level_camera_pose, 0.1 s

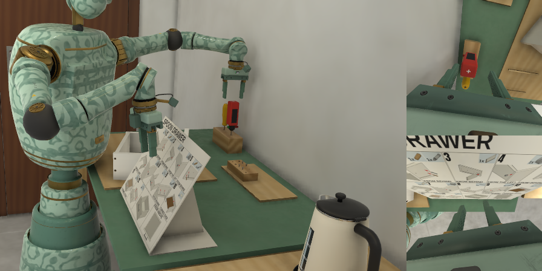R -130 423 1252, 11 99 2, 56 -5 -83, 41. L 157 388 1972, -1 100 0, -95 -1 -30, 68. Base. Camera 644, 2 28 96, 100 -7 0
R468606563511599502556495417041 L539597743499600500405499470068 B500500500

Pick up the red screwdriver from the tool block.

L542597746500600500406500466068
